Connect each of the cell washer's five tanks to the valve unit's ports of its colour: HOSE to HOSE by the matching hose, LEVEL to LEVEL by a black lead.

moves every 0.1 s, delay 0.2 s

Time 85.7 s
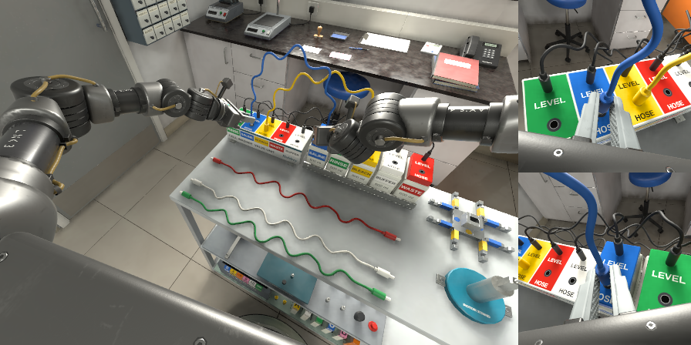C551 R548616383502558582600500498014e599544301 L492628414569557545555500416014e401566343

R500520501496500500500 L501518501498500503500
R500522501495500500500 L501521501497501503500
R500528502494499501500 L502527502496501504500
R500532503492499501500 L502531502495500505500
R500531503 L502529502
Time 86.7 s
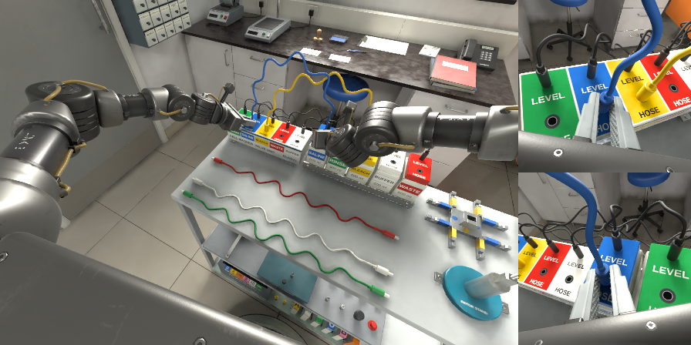C551 R549619385502557582600500497014e599547304 L493631416568558545555501416014e403568345

R499498499 L500497499500500499500
hold
hold
R500497499 L500499499500500500500
hold
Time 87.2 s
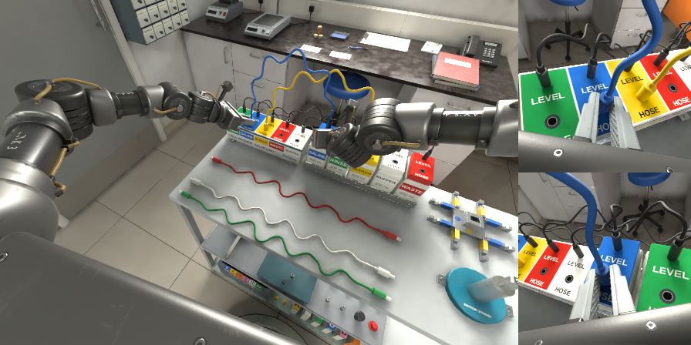C551 R548618382502558582600500498014e598545301 L492630414568558545555500416014e401567342

hold
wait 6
R499498499501500500512 L500499499500500500512
hold
hold
hold
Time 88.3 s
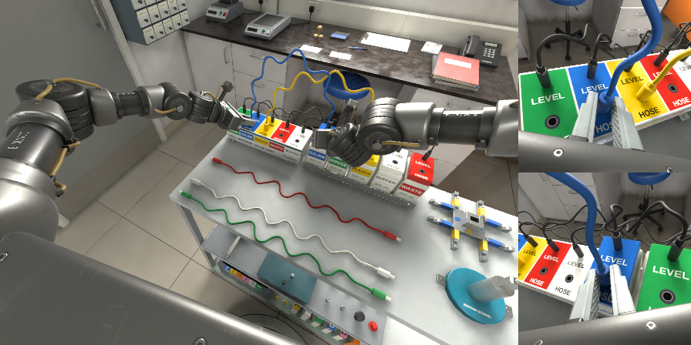C551 R548618383502558582600500498018e598545301 L492630414568558544555500416026e402567342

hold
hold
R501499492499499500500 L495498495500501501500
R501495477497497500500 L485493486499503502500
R502491460492492499500 L474489475497508506500
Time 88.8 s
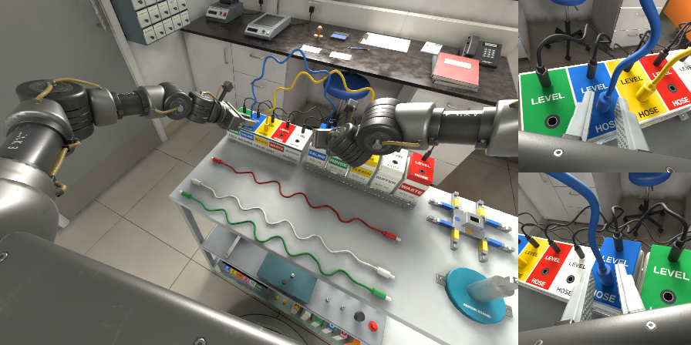C551 R548618383501557582600500498026e598545301 L492630414568558544555500416026e402567342

R503490445486486499500 L469488464494514512500
R504491439481481498500e533469477 L470490458492519517500
R506494441478479497500e530469476 L475494459491521520500
R508497445477478495500e522470479 L478497462492522522500
R509498449477477493500 L480498465493523523500
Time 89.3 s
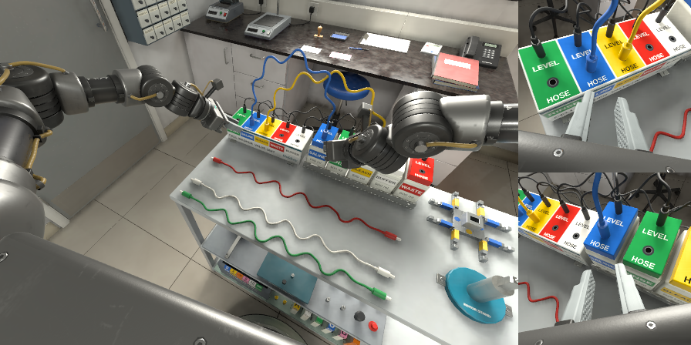C551 R550614359486574566598500521026e611534293 L479626398563574524535501406026e392555340

R509500450478477491500 L480498465495523524500
R510501449478478489500 L480499466496522524500
R511504447478479488500 L479500466498521525500
R512506446479479486500 L477501466500520525500
R513510444479480484500e481481505 L475503465502519526500
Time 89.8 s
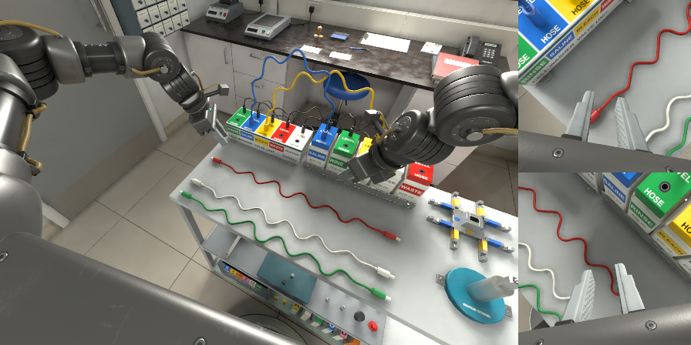C551 R554614334482594529584499554026e615523287 L469626382535594500499500400026e400541343

R514513442479481482500e474483510 L473505464503518527500e523477505
R515517439480482481500e468489515 L471507464505518527500
R516521437481484479500 L469508464507517527500
R517526435481485478500 L468511463508515528500
R517529437482486476500 L469513464510513528500e546489509
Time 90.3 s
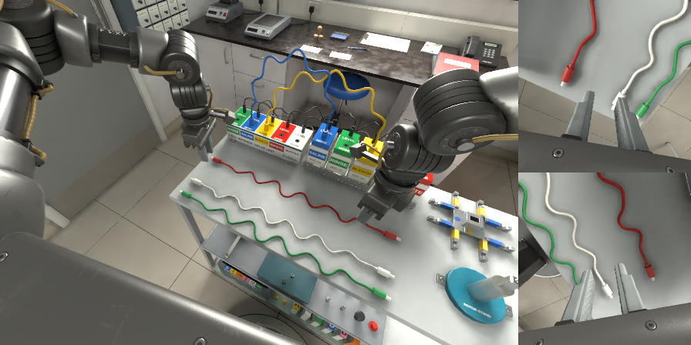C551 R560621307506600496564500577026e604517292 L456628365493600503470501405026e410532345

R516530442484487477500 L471515467510512526500e560492509
R515530450486489478500 L475516472510511524500e567497509
R512527462489492481500 L481516480509508519500e566508506
R507524475492495485500 L488516487508505515500e560512504
R503517487495498490500 L493513494505502509500e544512500
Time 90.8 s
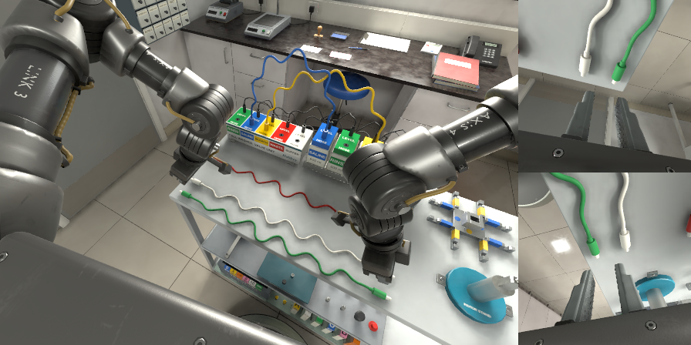C551 R567633283540589478549500587026e584526303 L444634351459589521453500412026e430529348

L497507498502501505500
hold
R500500500500500500500
R500500500
hold
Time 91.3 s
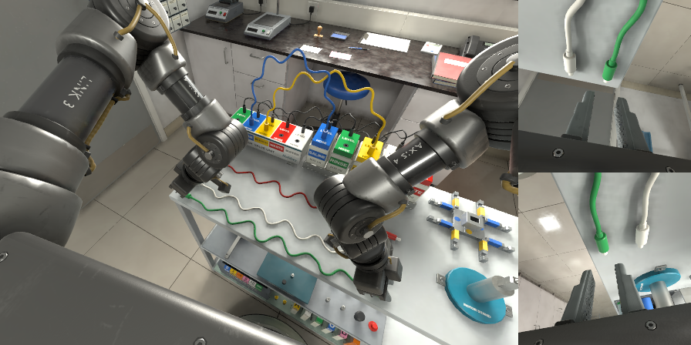C551 R568639278551582474546500589026e572537307 L441638349450582528450500413026e447533349

hold
R501508501 L500509500500499500500
R501517502 L500518500
R501525502 L500526499500499500500
R501526502 L501526500
R500523501 L500523500
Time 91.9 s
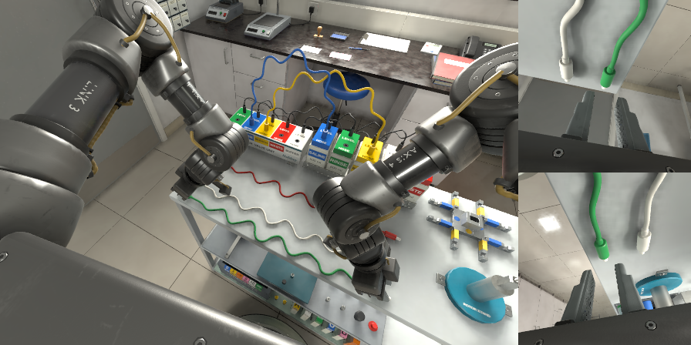C551 R569643279551582473546500589026e572539308 L442643349450582528451500413026e448536350

R500518499 L500518500
R499510499 L500510499
R500504499
hold
hold
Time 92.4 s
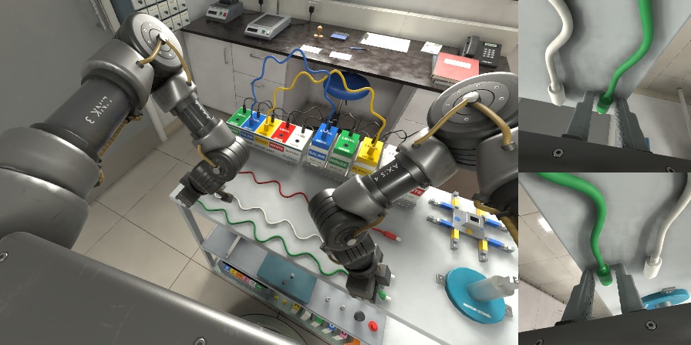C551 R569651279551582473546500589026e571549309 L442651349450582528451500413026e449545351

R500501500500500500474 L500501500500500500474
hold
hold
L500501500
hold
hold
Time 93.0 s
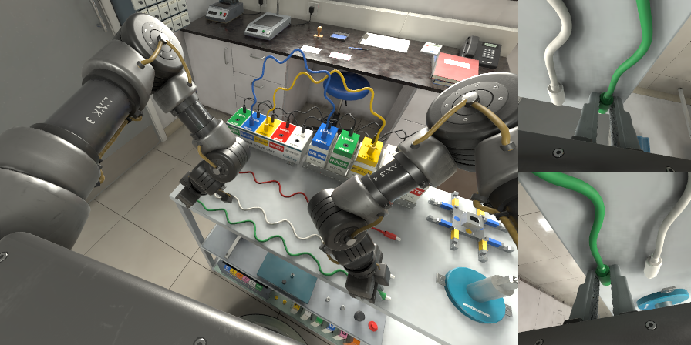C551 R569651279551582474546500589014e571549309 L442651349450582528451500413014e450545351

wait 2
R500487503503501506500 L502488502497499494500
R499473507506502512500 L505475504493498488500
R500459515510505519500e557443482 L508463510490495481500e424457494
R500456520513507522500 L511463514488492477500e412466488
R502457528515510524500 L514465521488490474500e409483483
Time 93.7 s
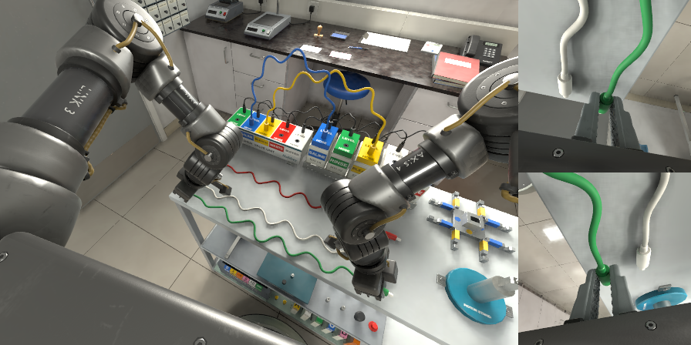C551 R568643281539589478548500588014e582537305 L443644350460589521454500411014e435535350

R503461532515511524500 L515470525489489473500e423495480
R504465535516512524500 L516475528491489473500
R505467537517513523500 L517477530492488473500
R505468538518513522500 L518478532493487473500
R505469541519514520500 L519480534493486473500
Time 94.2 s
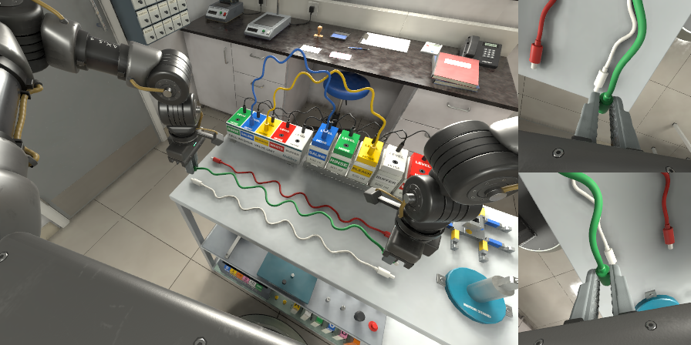C551 R570624296500600500563500577014e618519283 L450630362500600500470500405014e401531341

R503470543520514519500 L519482535495486473500
R502471546520516518500e532510463 L519482537497485473500
R500473550520517516500 L518482539498484474500
R497474553520518514500 L519483540499482475500
R492478557520520512500 L519485542501480477500
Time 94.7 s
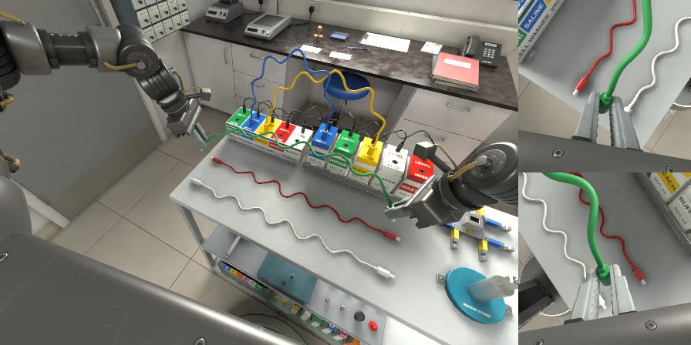C551 R571610317474590535581500559014e637523263 L459620379543590497494500400014e389538337

R488482562520522510500e491511519 L520488544502478479500
R482488566518524508500e476508537 L519490546504477481500
R479492568516525505500e461504550 L519494546504476484500
R478497570514525503500e451506556 L520497548505475485500
R482501568514524502500e448511553 L522502549506476487500
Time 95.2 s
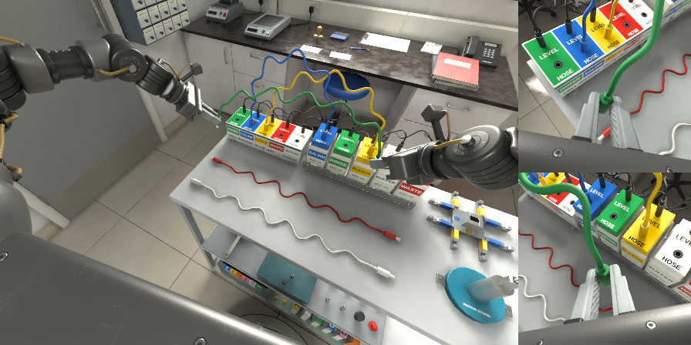C551 R566602347481571568596500527014e631527274 L468614400567571520528500404014e386548336

R493510560512519501500e458518541 L523510546505480490500
R504518548509513500500e474523526 L522517540504486493500
R510522530505507500500 L517521527503492496500
R508522516503503500500 L512521515
R503515505 L506514505
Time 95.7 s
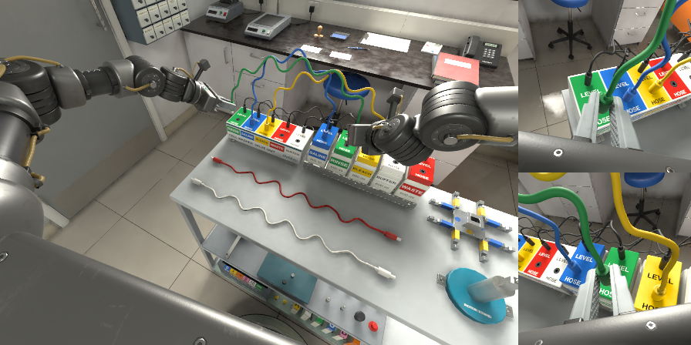C551 R564607373501558581600500499014e615535290 L477619420569558543554500416014e395558340

hold
L500501499
hold
hold
hold
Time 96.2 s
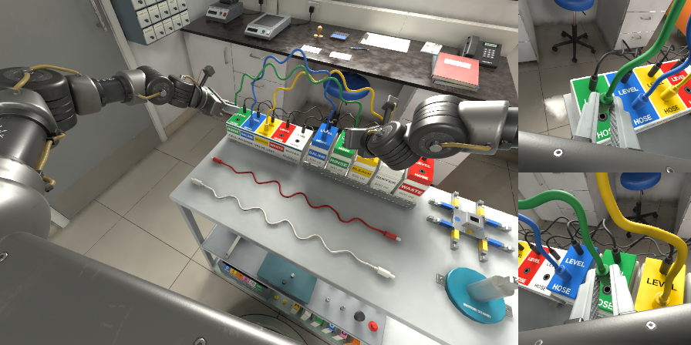C551 R565610375501557582600500498014e615539291 L479623422568558545554500416014e397561342

R498506499 L502506498
R496511499 L503511496
R496513499 L503513496500500499500
R498510500 L502510498
R500508500 L500508500
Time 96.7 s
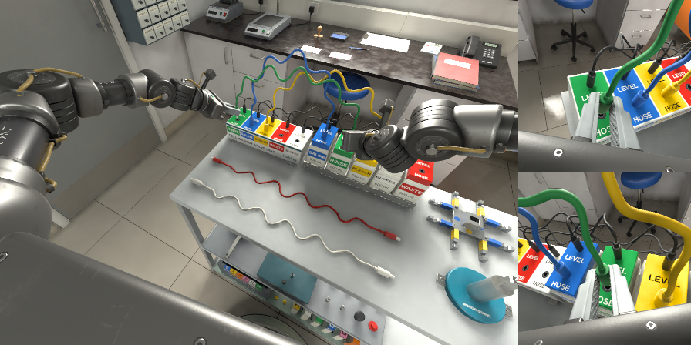C551 R564614374501558582600500499014e614541292 L479626421569558544554500416014e398563341

R500508499 L500508500
R500510500499500500500 L501512500499500502500
R500515501497500500500 L502516501498500503500
R501520502495500500500 L502522501497500504500
R501524502494500501500 L502523501497500503500
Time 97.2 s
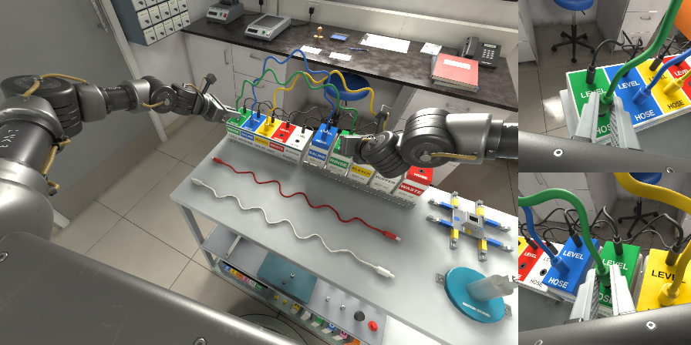C551 R564616375502557582600500498014e614544294 L480629422568558545555501416014e399565343

R501528502494500501500 L502529502496500504500
R501533503492499500500 L503533502
R501534503 L503531502495501504500
R501528503 L503529502
R500520502494499500500e496500503 L502521501496501503500
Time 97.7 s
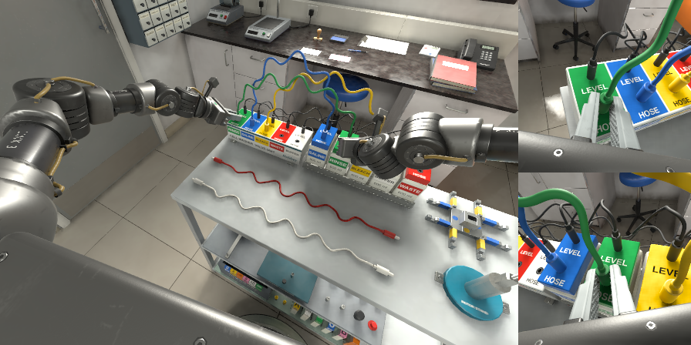C551 R565619378502557582600500497014e614546297 L480631425568557546555502417014e402567346

R500510501496499500500 L502512501497501502500
R500504501497499500500 L501505500497501501500
R500499500499499500500 L501500500499501500500
R500498500 L501498500
L501498499500500499500
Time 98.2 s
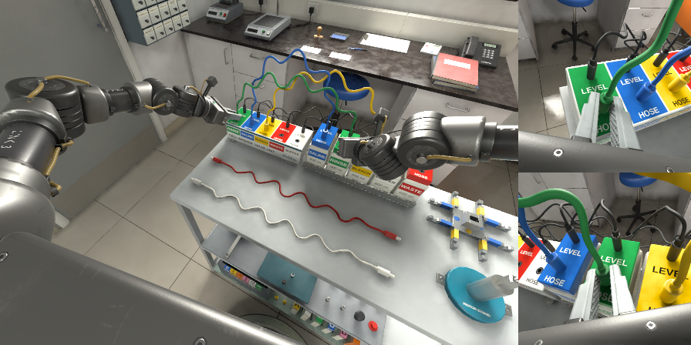C551 R564618375502557582600500498014e614544293 L479630422568558545555500416014e399566342

hold
hold
hold
R500499499
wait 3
R500499499500500500512 L501498499500500500512
hold
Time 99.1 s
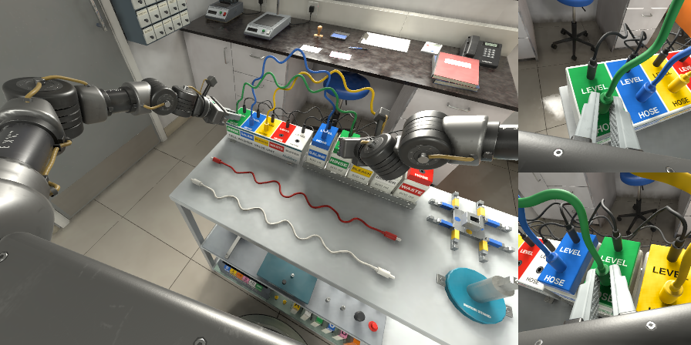C551 R564618374502558582600500498014e614544292 L479630421568558545555500416014e398565341

hold
hold
R500500494499499500500 L495500497499501500500
R500495480497497500500 L486496487498503502500
R500490464493493500500 L478492476497507506500
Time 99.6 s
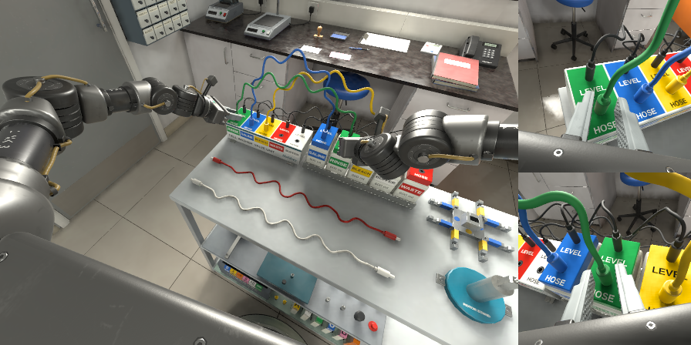C551 R564618374502558582600500498026e614543293 L480629421568558545555500416026e398565341

R500489452486486499500 L476490465494514513500
R501491448481481498500 L479491460492519518500
R502495452478479496500e518468477 L484494461491522521500
R503498457477478495500e509469483 L488497465492522522500
R503499461477478493500 L491498468493522522500
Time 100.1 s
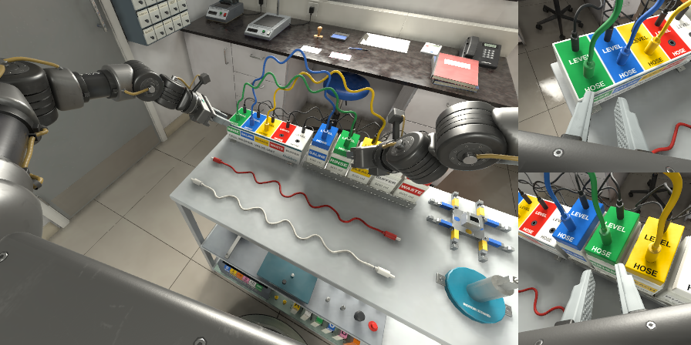C551 R564614356488572569599500517026e622536286 L470626408564572527538501408026e392556340

R504499462477478492500 L491499469495522523500
R505501461478479490500 L491499468496522524500
R507503460478479488500 L490500468498521525500
R508507458479480486500 L489501469500520525500
R508510457479481485500 L487503469502519526500
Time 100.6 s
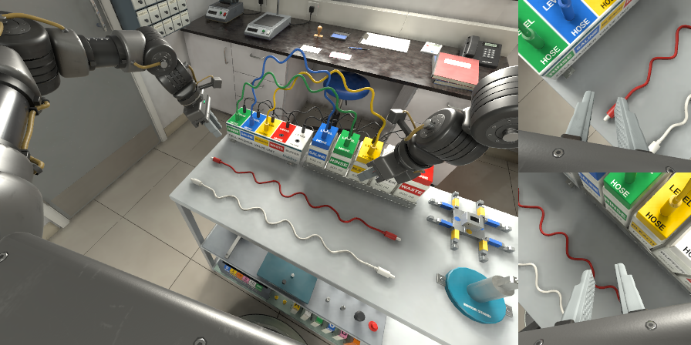C551 R566613335482594529585500553026e622521280 L465625391535594500500501400026e404539344

R508514455480482483500e469485517 L485505468503519527500
R509517453480483481500 L483507468505517527500
R511521451481484480500 L482509467506516527500
R511525450481485479500 L480510467508515527500
R512530449482486477500 L480513467509514527500
